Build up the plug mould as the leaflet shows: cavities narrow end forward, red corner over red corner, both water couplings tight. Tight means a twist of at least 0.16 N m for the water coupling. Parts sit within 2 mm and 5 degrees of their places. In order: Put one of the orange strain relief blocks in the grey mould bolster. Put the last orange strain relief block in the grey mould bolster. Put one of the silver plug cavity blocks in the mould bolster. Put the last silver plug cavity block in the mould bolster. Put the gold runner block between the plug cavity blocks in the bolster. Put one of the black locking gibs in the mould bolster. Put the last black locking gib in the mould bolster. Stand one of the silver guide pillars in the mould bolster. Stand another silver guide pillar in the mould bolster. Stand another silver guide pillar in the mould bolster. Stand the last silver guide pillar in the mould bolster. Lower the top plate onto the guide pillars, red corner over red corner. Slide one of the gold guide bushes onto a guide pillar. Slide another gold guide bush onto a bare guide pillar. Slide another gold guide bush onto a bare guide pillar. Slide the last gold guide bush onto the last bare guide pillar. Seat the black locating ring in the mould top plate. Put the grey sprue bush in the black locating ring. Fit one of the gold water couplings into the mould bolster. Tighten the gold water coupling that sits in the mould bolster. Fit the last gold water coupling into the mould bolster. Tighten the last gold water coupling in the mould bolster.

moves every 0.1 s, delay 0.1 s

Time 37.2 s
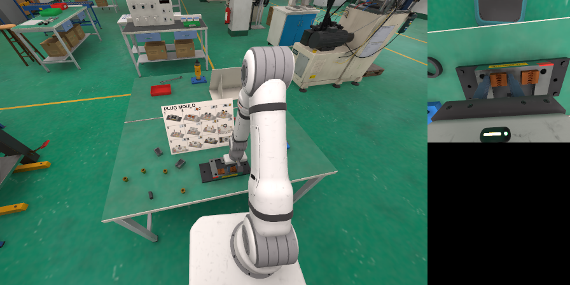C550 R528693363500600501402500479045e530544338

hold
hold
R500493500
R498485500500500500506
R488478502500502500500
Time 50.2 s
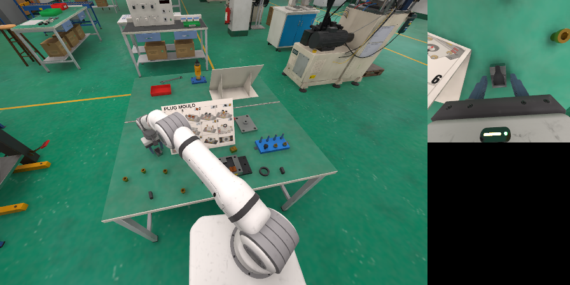C550 R413698400500600500422500437052e469594342

R500504500
R500502500
hold
R501500499500500499460
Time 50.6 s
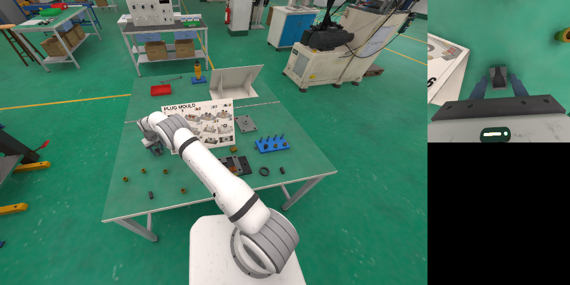C550 R413700400500600500422500437052e469595342

R500500499500500499460
R500500500500500500460
R500499500500500500460
R500499500501500500490
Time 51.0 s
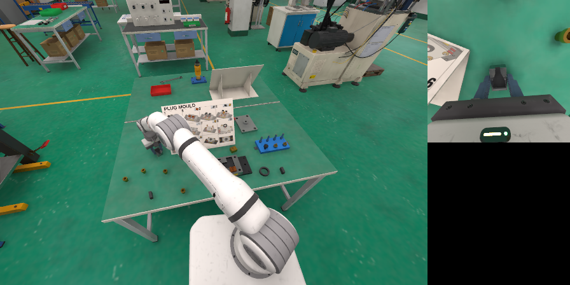C550 R413701400500600500422500437036e469595342

R499499500501500500490
R500499500500500500490
hold
hold
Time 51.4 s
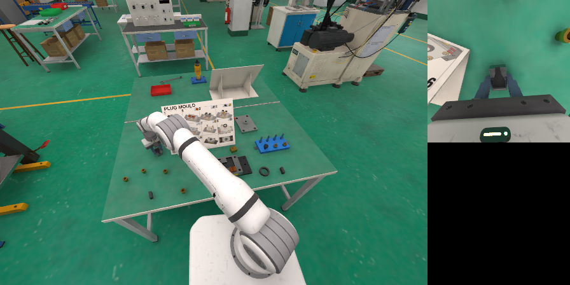C550 R413701400501600500422501437036e469595342

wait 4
R500498500
hold
hold
R501491499
R502483498
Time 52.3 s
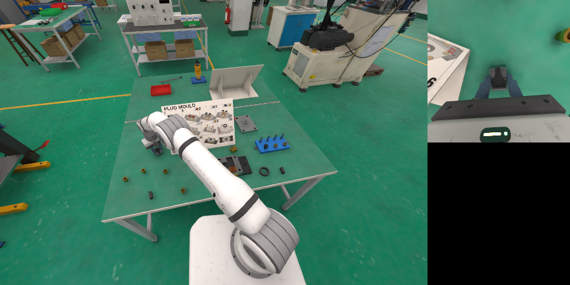C550 R413700400501600500422500437036e469595342

R507471494
R514464488500502500500
R525463480500504500500
R534468474500505500500
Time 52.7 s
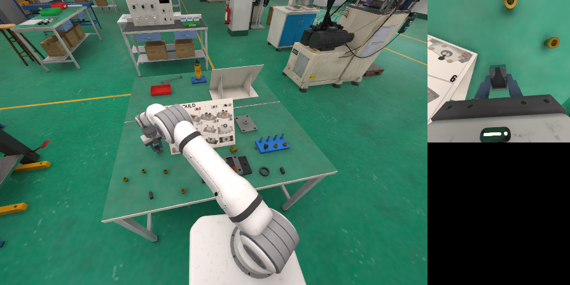C550 R417689397500600500421500438036e471584339

R540474472500506500500
R544480471499506500500
R547485472499507500500
R549488473500507499500
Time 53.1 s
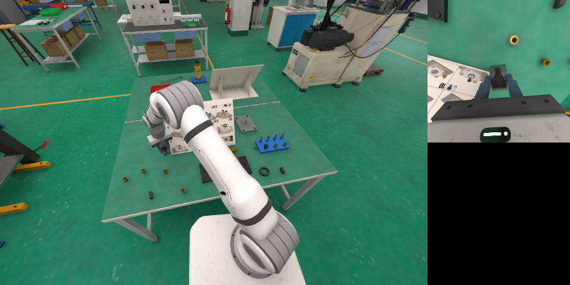C550 R434679385500600500416500445036e480562333

R550491476500507499500
R551493478499506500500
R553495481499507500500
R554495483500507500500
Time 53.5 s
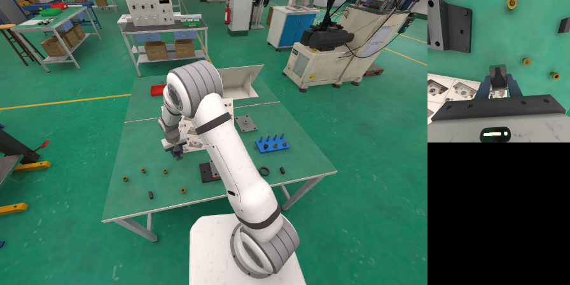C550 R455676376499600500411500454036e491548327

R554495486500507499500
R555495489500507499500
R555495493500507499500
R556495495500506500500
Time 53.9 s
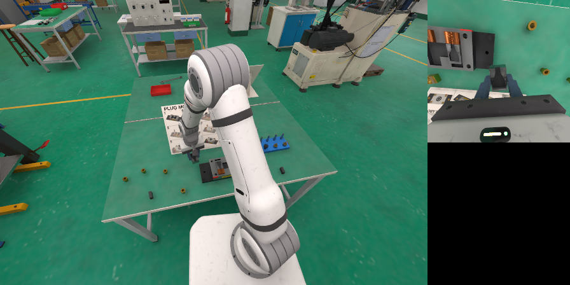C550 R478675370500600501407500463036e503540324

R556496498500506500500
R556497500500507499500
R555499503500507499500
R555502505499506499500
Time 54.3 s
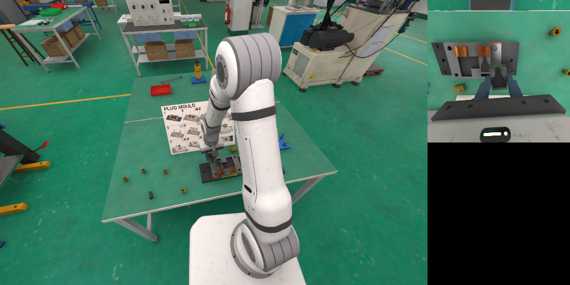C550 R501674369500600501404500472036e516535324

R552507508500505500500
R546512509500504500500
R534517507
R522519506500501499500
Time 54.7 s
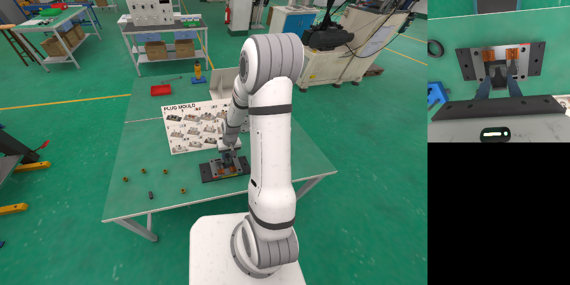C550 R521677372499600500402499479036e527536328

R511516504
R504511502
R501505500
hold
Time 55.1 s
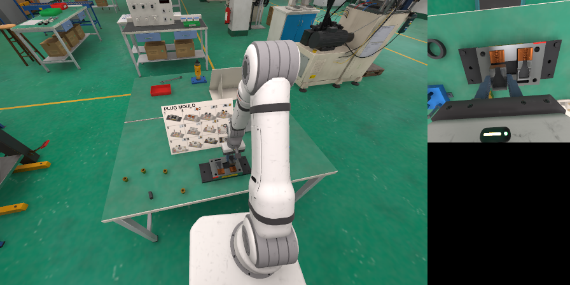C550 R526684373500600500402500479036e530540334

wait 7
R500503500
R500507501500501500500
R500508501
R500507500
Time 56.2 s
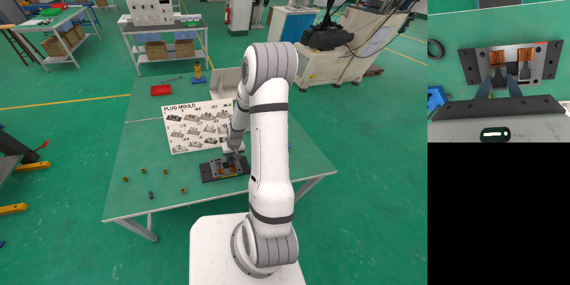C550 R526686374500600500402500480036e529542335

R500506499
R500508500
R500509500
R500509499
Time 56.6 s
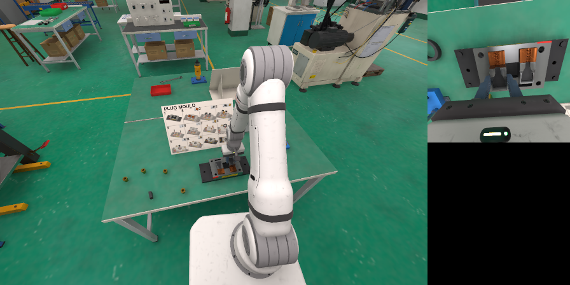C550 R526689374500600500402500480036e529544338

R500507498
R500505498
R500503499
hold
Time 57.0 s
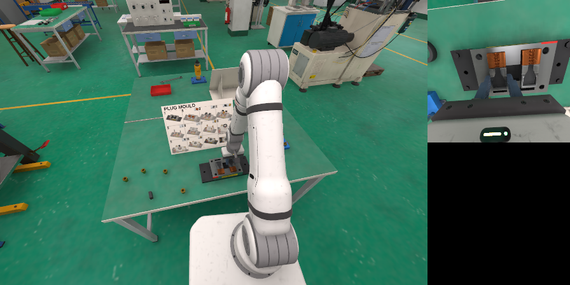C550 R526693373500600500402500480036e529547341

hold
R500500499500500500510
hold
hold
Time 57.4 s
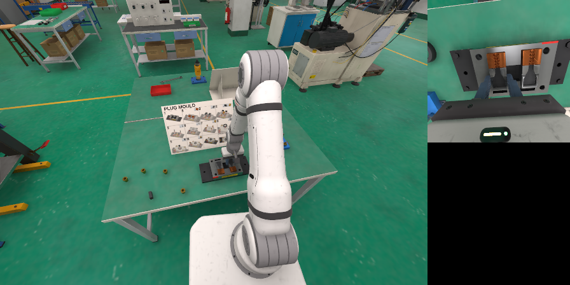C550 R526693374500600500402500480036e529547341

hold
hold
hold
R500493500
R501486502500499500510
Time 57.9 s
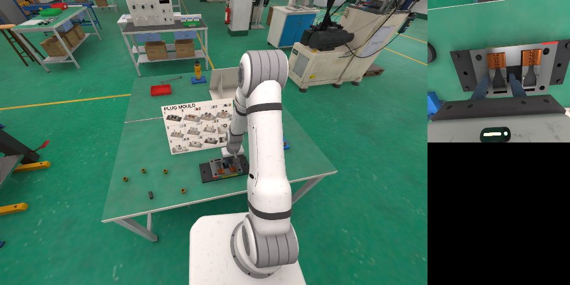C550 R526693373500600500402500480046e529547341

R503483511500497500500
R506486523500495500500
R509495538500491500500
R511504547499488500500
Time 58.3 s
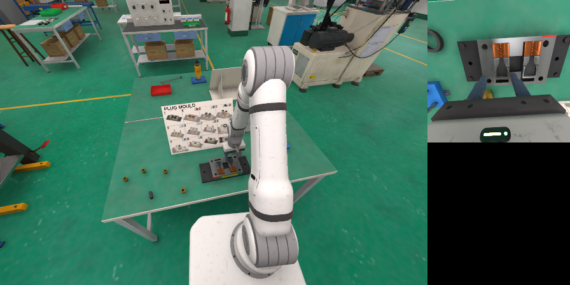C550 R527687380500600500403500475056e530544338

R511510549499488500500
R510512545500489500500
R508515535501492500500
R506516525501495500500
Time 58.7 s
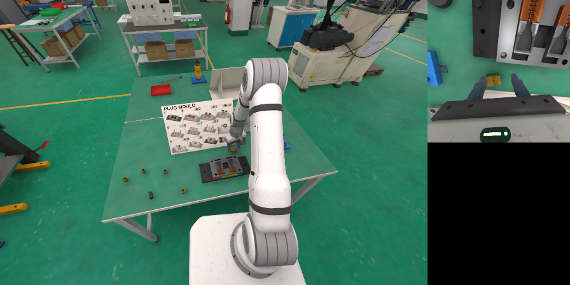C550 R531691399500600499409500459056e533553347

R504514514
R501510506
R500505501
hold
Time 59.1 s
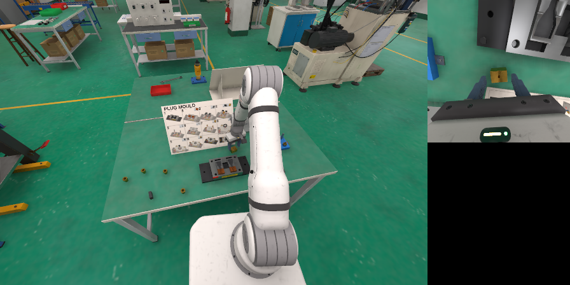C550 R533696404500600500410500456056e534560352

hold
hold
hold
R500500500500499500500
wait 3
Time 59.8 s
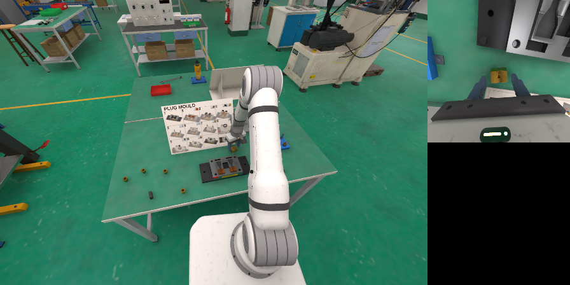C550 R533697404500600500410500456056e534560353

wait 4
R499504500500501500500
R499508499
R500509499
R500506500
R500503500
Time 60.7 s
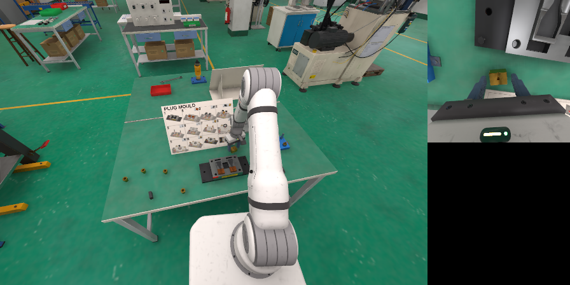C550 R533699404500600500410500456056e534562354

hold
hold
R500500500500500500460
R500500500500500500460
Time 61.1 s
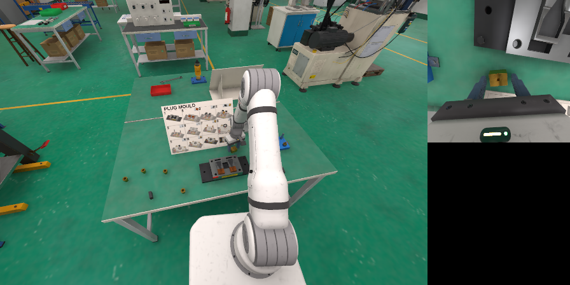C550 R533700404500600500410500456056e534563354

R500500500500500500460
R500500500500500500460
R500500500500501500460
hold
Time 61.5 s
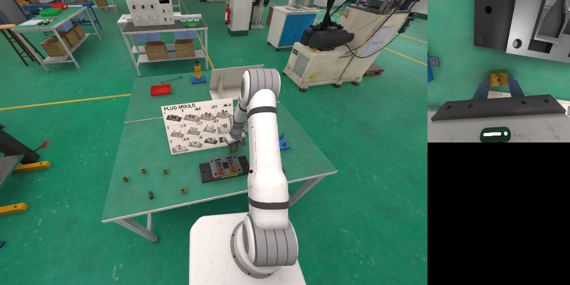C550 R533700404500600500410500456040e534563354

hold
hold
R500493499500499500500
R500485498500496500500
R498475494500486500500
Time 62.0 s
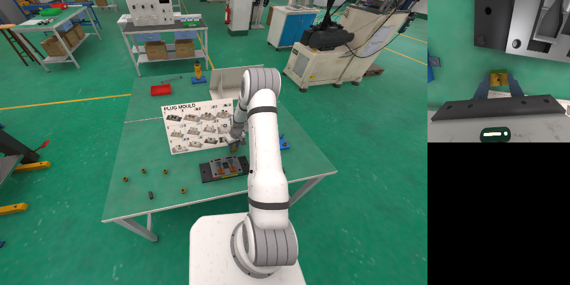C550 R533699404500600500410500456040e534562354

R495470488500476500500
R491471480500469500500
R489475474500465499500
R487481470500463499500
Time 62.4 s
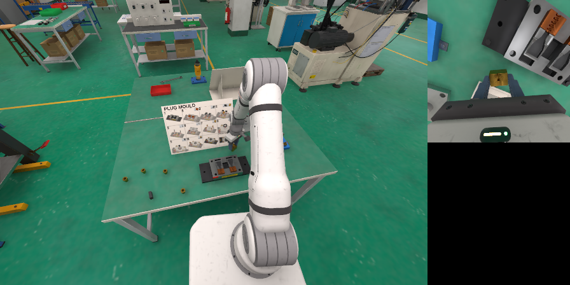C550 R530688398500600500431500427040e533553347

R485485468500463500500
R485489466500463500500
R485492466500463500500
R486494468499466500500
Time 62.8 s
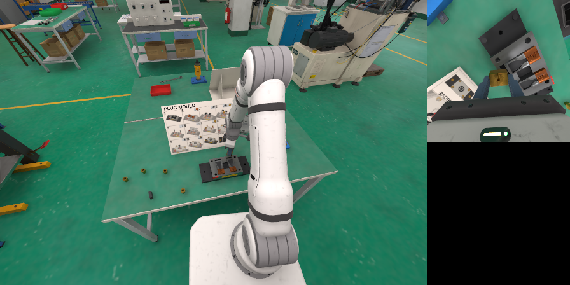C550 R524682385500600501478501402040e529544338

R487497470499469500500
R489501473500477500500
R490504477500486500500
R494506485500494500500
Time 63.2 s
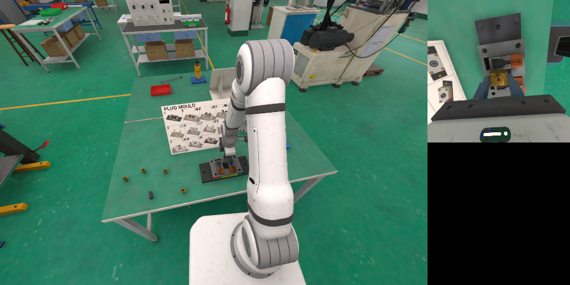C550 R519682373500600501517501402040e526540332

R497507493
R499505497
hold
hold
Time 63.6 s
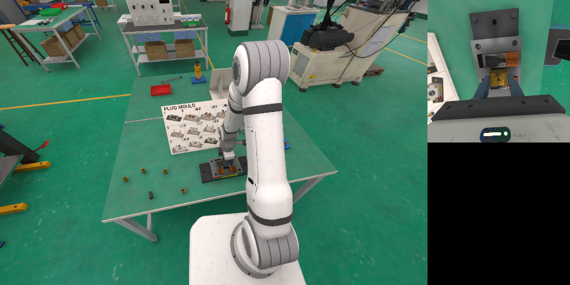C550 R518684370500600500521500402040e524540333

hold
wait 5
R500502501
R501505501500499500500
R501506500
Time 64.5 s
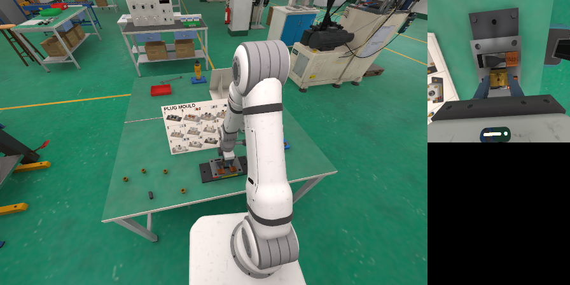C550 R518685370500600501520501402040e524541333

R500506500
R500507499
R500508500
R500509500
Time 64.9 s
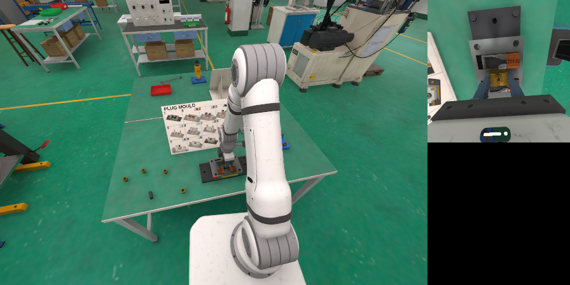C550 R518688370500600501521500402040e524543336

R500510500
R500509500
R500506500
R500502500
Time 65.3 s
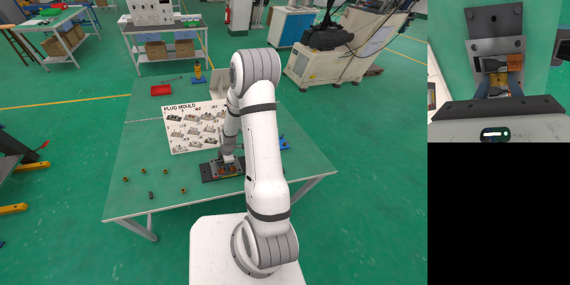C550 R518692370500600500521500402040e524546339

hold
hold
R500501500500500500510
hold
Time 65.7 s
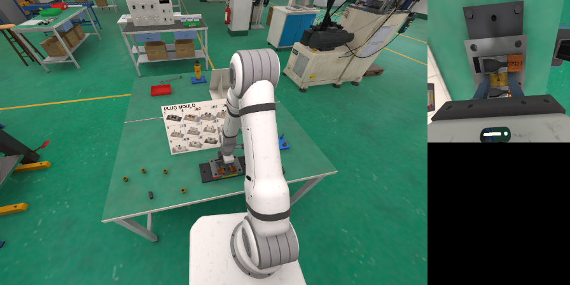C550 R518693370500600500521500402040e523546339

hold
hold
hold
hold
R500492500
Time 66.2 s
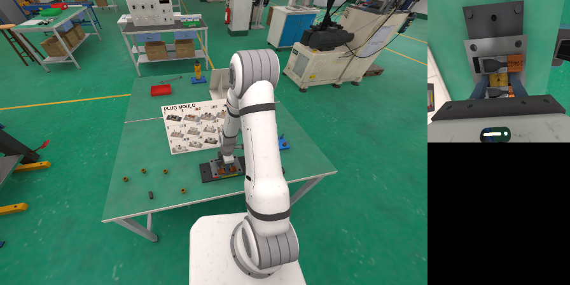C550 R518693370500600500521500402050e523546340

R503484500500500500503
R514477499
R528476498500501500500
R543481498499502500500
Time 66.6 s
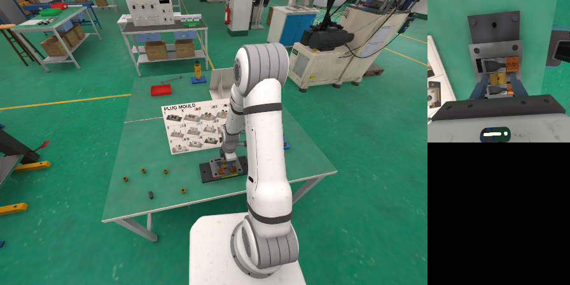C550 R522686370500600501521500402052e526542335

R552489497499502500500
R557497497500502500500
R558501497500502499500
R558504497500503499500
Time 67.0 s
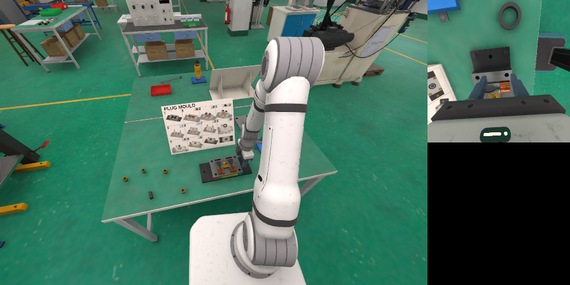C550 R543682369500600500518500402053e539538331

R558505497
R558505497500502500500
R558505497500502499500
R558506497500503499500
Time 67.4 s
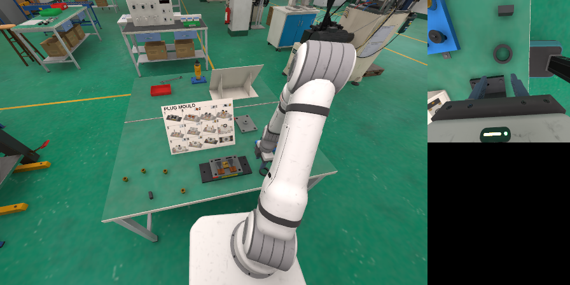C550 R567684368499600500515500401053e554540331

R558508498
R555512497500502499500
R549516497500502499500
R537519498
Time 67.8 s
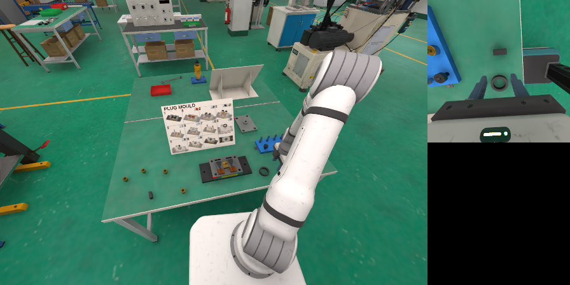C550 R590688366500600500512500401053e568545331

R526520499
R514517500
R506512500
R501506500
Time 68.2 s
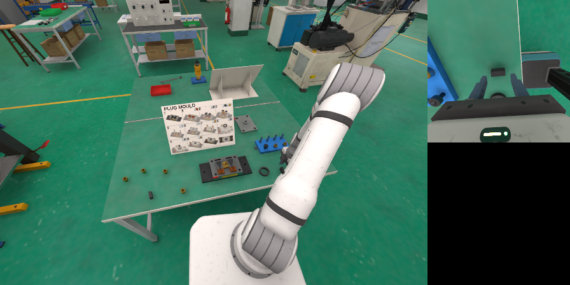C550 R599695366500600500511500401053e577552333

R500502500
hold
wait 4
R499504500
R499509501
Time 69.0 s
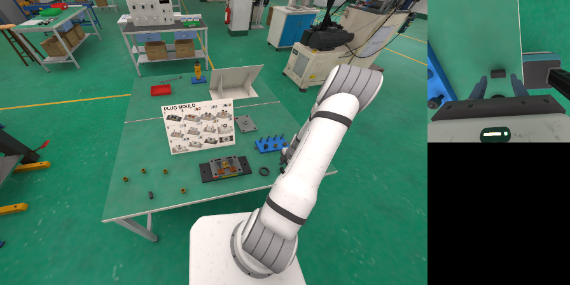C550 R599696366500600500511500401053e578553334

R499510501
R500508501
R500504500
R500502500
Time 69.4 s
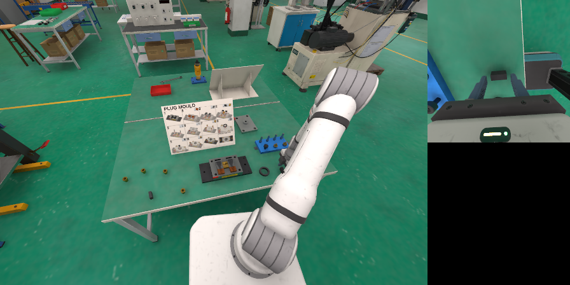C550 R599700366500600500511500401053e579555336

hold
R500500500499500500460
R500499500499500500460
R500500500500500500460
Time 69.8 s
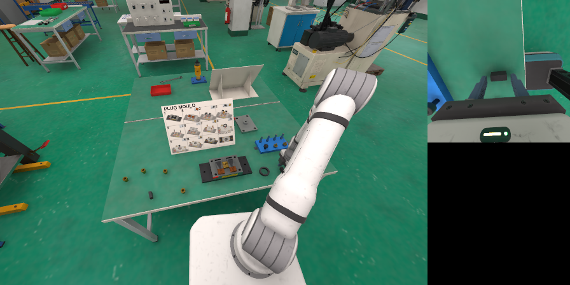C550 R599701366500600500511500401053e579556336

R500500500501500500460
R500500500500500500462
hold
hold
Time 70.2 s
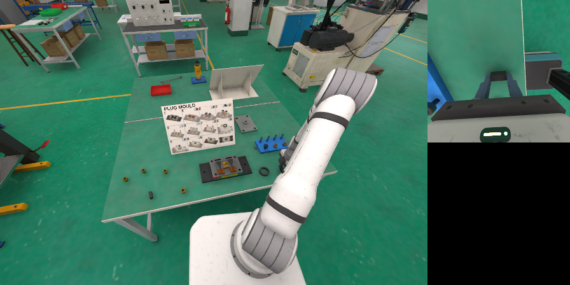C550 R599701366500600500511500401035e579556336

hold
R499493500
R496485501500502500500
R484477503500507500500
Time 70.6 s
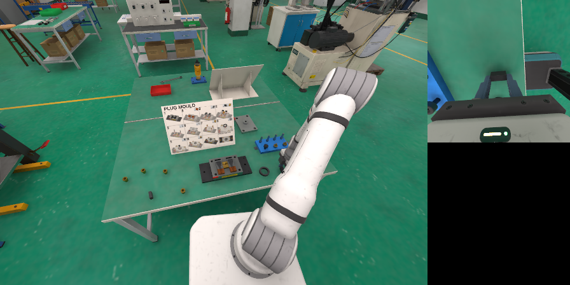C550 R599699366500600500511499401035e579555336

R471473505500514501500
R459474509500523501500
R452479511500529501500
R449484512500532500500
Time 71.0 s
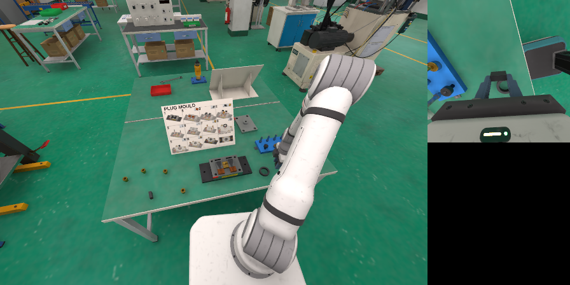C550 R586689369500600500486500401035e569547333

R447486512500533500500
R447487512500533501500
R446489511500533501500
R447489512500533501500
